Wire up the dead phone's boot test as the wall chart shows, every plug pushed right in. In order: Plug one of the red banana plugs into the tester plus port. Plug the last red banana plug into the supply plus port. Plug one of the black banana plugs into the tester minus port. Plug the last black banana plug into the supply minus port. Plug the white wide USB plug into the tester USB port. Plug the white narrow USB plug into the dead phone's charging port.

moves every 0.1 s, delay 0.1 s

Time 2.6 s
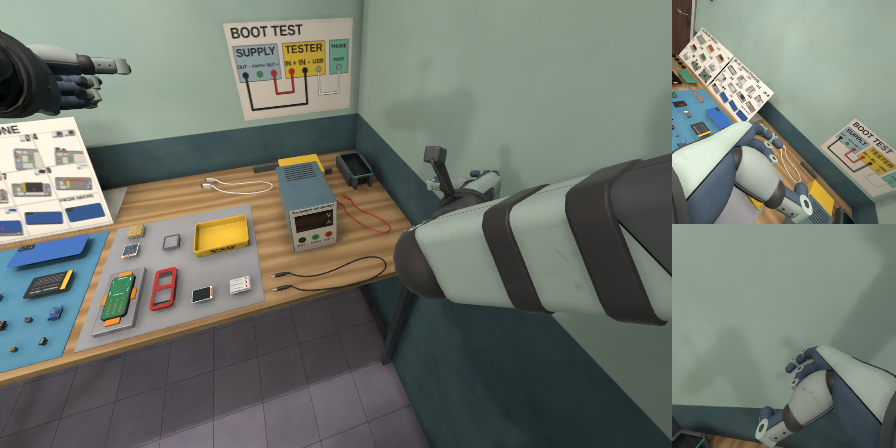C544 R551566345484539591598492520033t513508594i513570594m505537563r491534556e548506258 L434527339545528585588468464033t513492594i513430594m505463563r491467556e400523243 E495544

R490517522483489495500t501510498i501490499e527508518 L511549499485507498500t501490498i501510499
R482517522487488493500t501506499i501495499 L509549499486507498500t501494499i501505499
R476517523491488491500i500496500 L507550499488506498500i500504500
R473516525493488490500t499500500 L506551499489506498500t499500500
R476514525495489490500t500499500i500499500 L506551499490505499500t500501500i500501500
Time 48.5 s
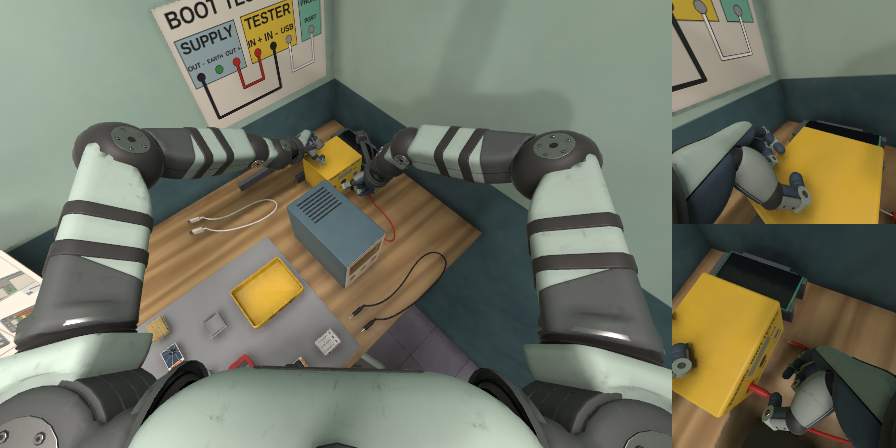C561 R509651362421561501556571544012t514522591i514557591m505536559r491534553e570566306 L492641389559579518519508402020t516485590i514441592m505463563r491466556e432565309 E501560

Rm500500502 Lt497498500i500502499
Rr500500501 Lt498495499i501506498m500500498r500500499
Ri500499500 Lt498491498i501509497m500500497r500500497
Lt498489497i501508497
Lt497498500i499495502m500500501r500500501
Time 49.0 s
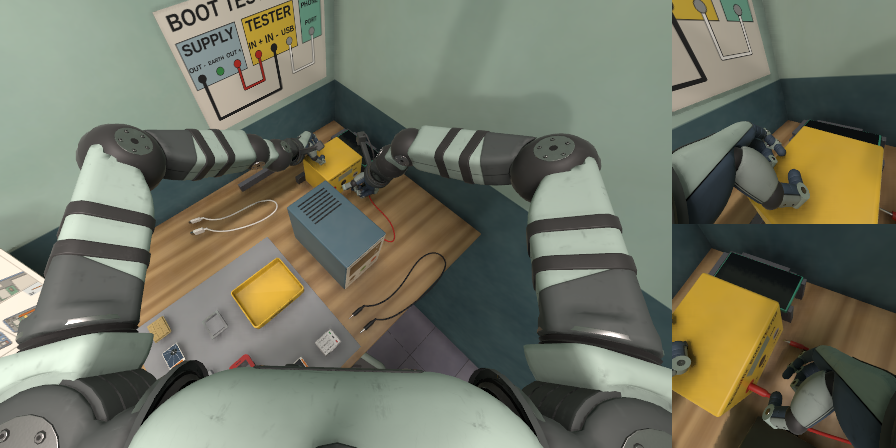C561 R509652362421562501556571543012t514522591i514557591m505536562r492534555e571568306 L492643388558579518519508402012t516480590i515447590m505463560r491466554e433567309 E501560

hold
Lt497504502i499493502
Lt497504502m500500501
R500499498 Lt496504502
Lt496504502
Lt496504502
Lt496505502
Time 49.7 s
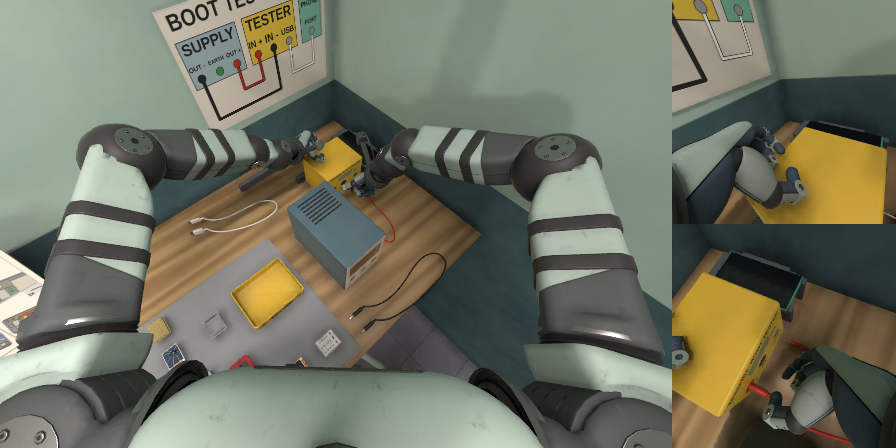C561 R509652362421562501556571543011t514522591i514556591m505536562r492534555e571568305 L492642389558579519520509402013t515478590i514442591m505463562r491466555e433566309 E501560

hold
Rt500498500i500502500 Lt496505502
R502499499502499498500 Lt496505502
R504498499503499497500i500502500 Lt496506502
R507497500506498495500
R511497500509497492500
R515497501512497489500 Lt495506501
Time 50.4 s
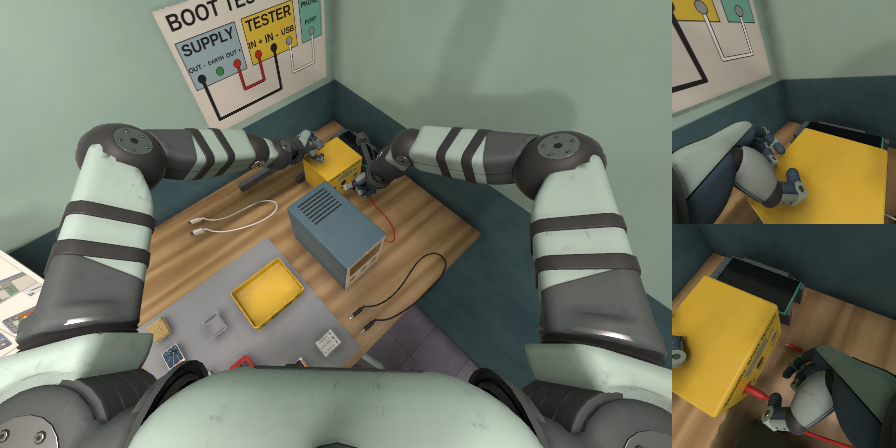C561 R511652362424565502558566548014t514521590i514558592m505536562r492534555e572567305 L492642389558579519520509402014t515479591i514442591m505463562r491466555e433566309 E501560

R518497502514496487500
R521497502515495486500
R522498502516495485500
R521500503516496485500
R520503503515496486500
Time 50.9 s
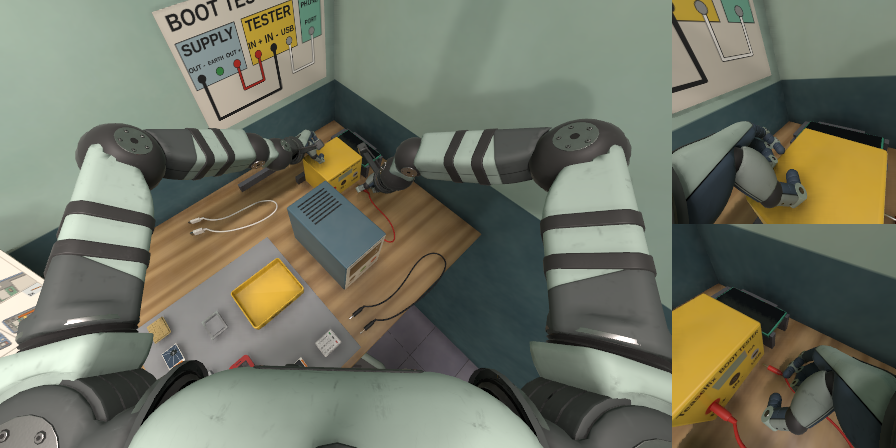C561 R521651364440579515566537566014t514520591i514558592m505536562r492534555e573561304 L492642389558579519520509402015t514480590i514442591m505463562r491466555e433566309 E501560

R516506504513496488500
R511509504511497490500 Lt496505500
R505510503508498493500
R502509503505499495500
R500507502 Lt497506500
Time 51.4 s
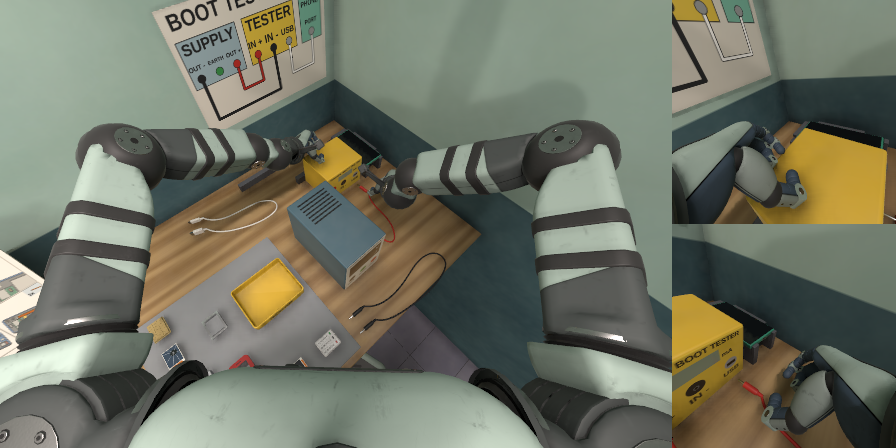C561 R529655367456584530566508575014t514520591i514558592m505536562r492534555e571563305 L492642389558579519520509402015t514480590i514442591m505463562r491466555e433566309 E501560

R499505501
R498502500 Lt497507500
Lt496508501
Lt495508501
Lt497507500
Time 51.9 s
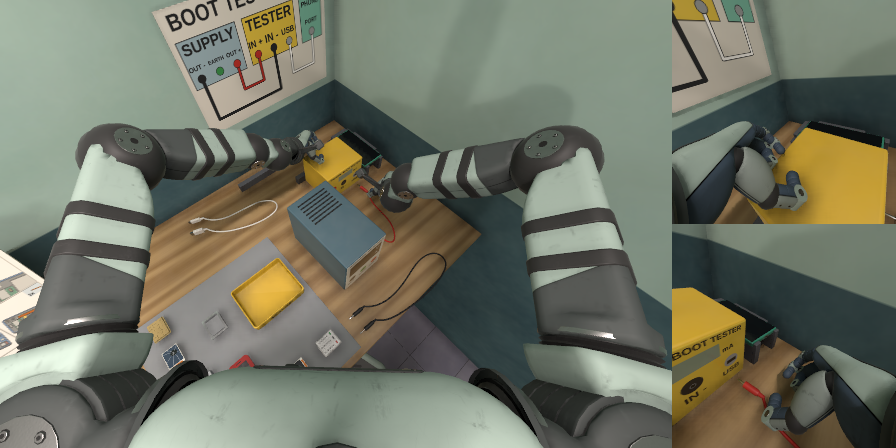C561 R529658368457585531566505575014t514520591i514558592m505536562r492534555e569565305 L492642389558579519520509402017t514482589i514442591m505463562r491466555e433566309 E501560

Lt496505500
hold
Lt497505500
hold
Lt500506500
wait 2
Lt501506500
Lt501506500
Lt502506500
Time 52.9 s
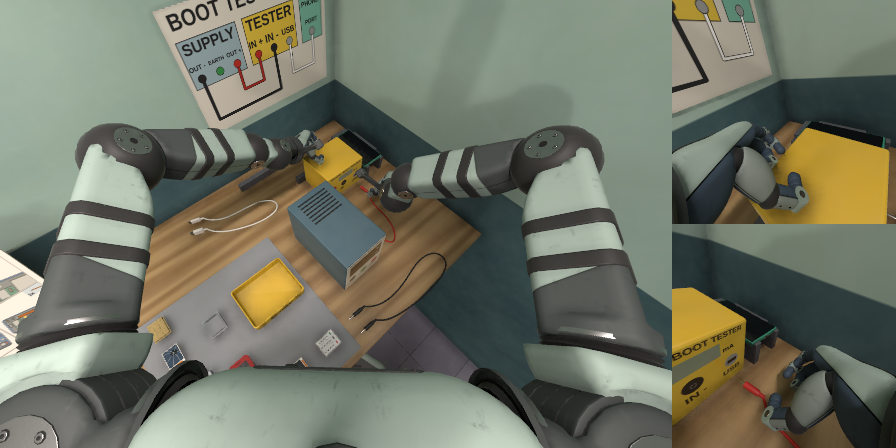C561 R529658368457585531566505575014t514520591i514558592m505536562r492534555e570565305 L492642389558579519520509402019t515484590i514442591m505463562r491466555e433566309 E501560

Lt503505500
hold
hold
Lt500503500
hold
hold
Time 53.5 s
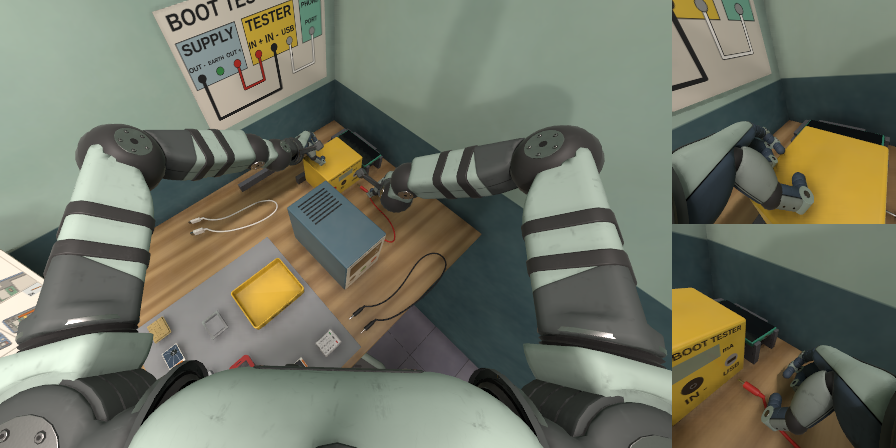C561 R529658368457585531566505575014t514520591i514558592m505536562r492534555e570565306 L492643389558579519520509402023t518488590i514442591m505463562r491466555e433567309 E501560

Lt499502500
hold
hold
hold
Lt499502500
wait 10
Lt498502500
hold
hold
R498502501
R495506503
R490510506
R487513508 Lt499502500
R487515508
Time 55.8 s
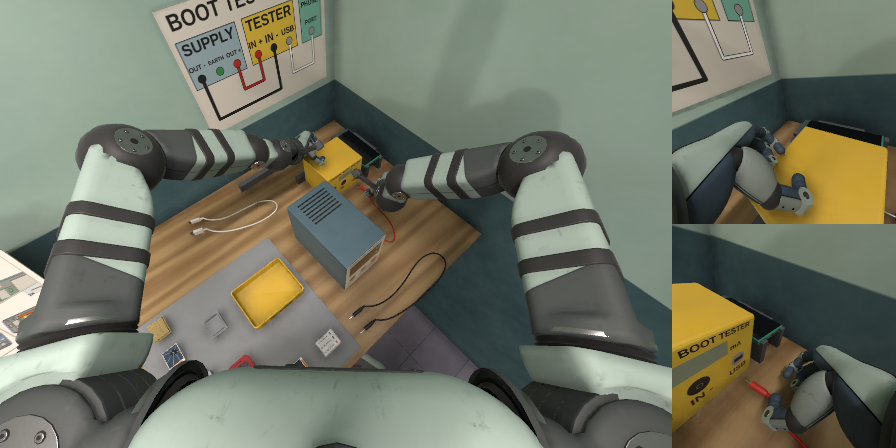C561 R526661370457585531566505575014t514520591i514558592m505536562r492534555e567568306 L492643389558579519520509402022t518488590i514442591m505463562r491466555e433567309 E501560

R490514506
R494511503
R497509501 Lt499502500
R499506500
R500503499
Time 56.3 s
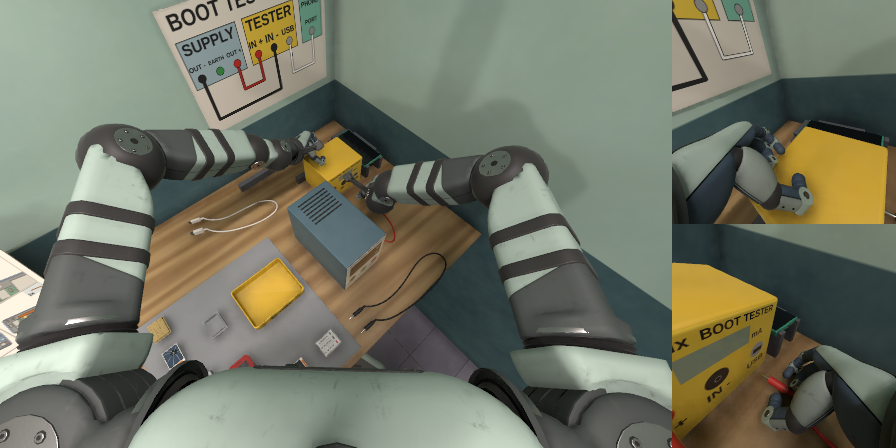C561 R522668373457585531566505575014t514520591i514558592m505536562r492534555e561575307 L492643389558579519520509402023t518488590i514442591m505463562r491466555e433566309 E501560

hold
R501500499
hold
hold
hold
Ri499501500
Lt500502500
hold
hold
hold
Ri499501501 Lt499502500
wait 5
R500501499t500501500
Rt500504500i500496500
R500501499t500505500i500495500
